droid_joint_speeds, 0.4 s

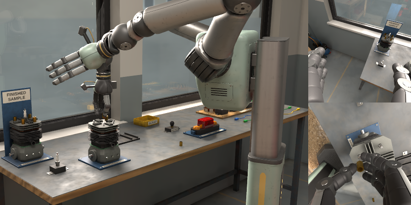R joints 115 -1 -122 80 -63 29 -148, 571 16 233, 1 0 -100, 76 -65 1, 10, tips 0 -13 144, 23 11 146, 0 14 147, -23 12 146. L joints 42 139 -42 142 -12 0 -146, 471 422 469, 86 -7 -50, -8 -100 0, 126, tips 0 76 145, 23 -74 147, 0 -74 147, -23 -74 147. Torso joints 766. Base. Camera -253 1536 661, 36 -91 -22, -93 -37 1

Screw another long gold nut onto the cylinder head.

[-0.04, -0.04, -0.03, -0.05, 0.02, -0.01, -0.01, 1.00, 0.000, 0.000, 0.000, 0.000, 0.000, 0.000, 0.000, 0.000, 0.000, 0.000, 0.000, 0.000, 0.00, -0.01, -0.01, -0.01, 0.00, 0.01, -0.01, 0.00, 0.000, 0.000, 0.000, 0.000, 0.000, 0.000, 0.000, 0.000, 0.000, 0.000, 0.000, 0.000, 0.000, 0.000, 0.000, 0.000]
